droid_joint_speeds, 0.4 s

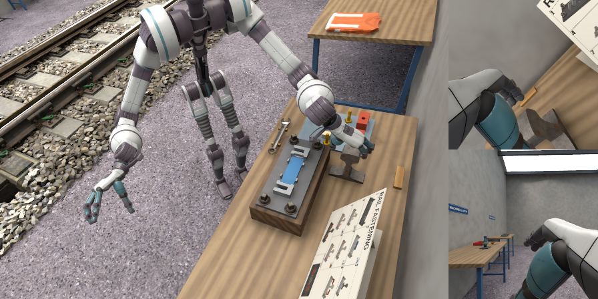R joints 3 35 22 115 -19 -47 90, 613 -669 274, 77 -22 -60, 21 -79 57, 119, tips 21 -14 152, 30 130 154, 6 130 155. L joints 62 20 -35 84 -2 -107 47, 812 255 203, -19 26 -95, -82 -58 1, 100, tips 21 2 153, 30 -118 155, 6 -119 155. Torso joints 520. Base. Camera 1362 -418 1112, -67 20 -71, 44 88 -17

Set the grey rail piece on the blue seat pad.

[0.00, 0.00, 0.00, 0.00, 0.00, 0.00, 0.00, 0.00, 0.000, 0.000, 0.000, 0.000, 0.000, 0.000, 0.000, 0.000, 0.000, 0.03, 0.01, -0.01, -0.06, -0.01, 0.01, -0.03, 0.16, 0.000, 0.000, 0.000, 0.000, 0.000, 0.000, 0.000, 0.000, 0.000, 0.000, 0.000, 0.000, 0.000]
